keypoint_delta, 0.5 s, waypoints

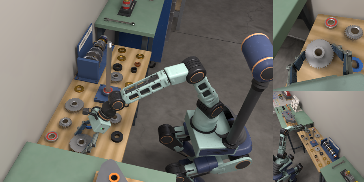R -154 1116 826, -54 81 -22, -37 0 93, 106. Base. Camera 1136, 6 68 73, 100 -9 0

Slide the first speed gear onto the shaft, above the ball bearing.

R532322585468501526515500525 B500500500
